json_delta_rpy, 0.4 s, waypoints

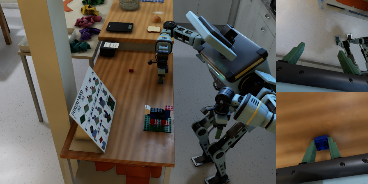R 378 -305 18, 0 -1 -100, -43 -90 1, 31. L 380 350 174, 0 0 -100, -42 -91 0, 89. Base. Camera 1085 1109 1164, -28 -73 -62, -94 35 1

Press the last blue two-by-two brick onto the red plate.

{"right": {"position": {"x": 1.2, "y": 2.7, "z": 15.9}, "grip": 0.00}, "base": {"forward": 0.3, "left": -0.1, "turn_left": 0.0}}
